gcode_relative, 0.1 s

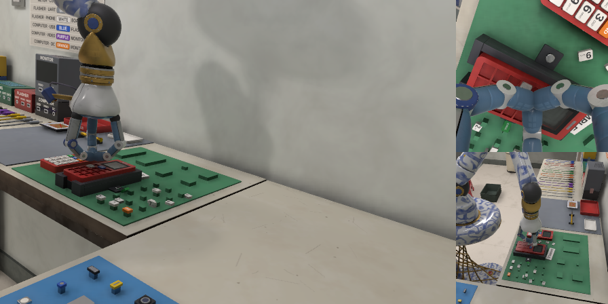R 411 -132 894, -1 0 -100, 100 -9 -1, 0, tips 0 -5 131, 5 5 131, -7 5 130. Base. Camera -83 -678 1122, 86 45 -24, 49 -86 13

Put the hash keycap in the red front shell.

G91 G1 X14.5 Y5.4 Z0.1 A0.0 B0.0 C1.6 S15.5
M100 (thumb) 0.0 -3.4 1.0
M100 (index) 3.7 2.2 1.0
M100 (middle) -2.7 1.4 0.9
